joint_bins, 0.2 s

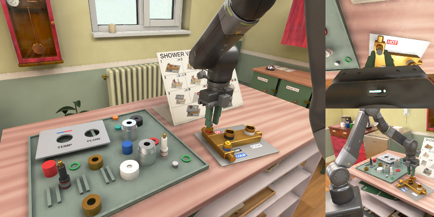R joints -17 43 87 0 50 -16, 559 87 74, 0 0 -100, 55 -83 0, 26. Torso joints 491. Base. Camera -36 252 418, 89 1 -45, 3 -100 3

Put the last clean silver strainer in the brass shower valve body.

127 124 128 128 132 129 73 128 128 128 128
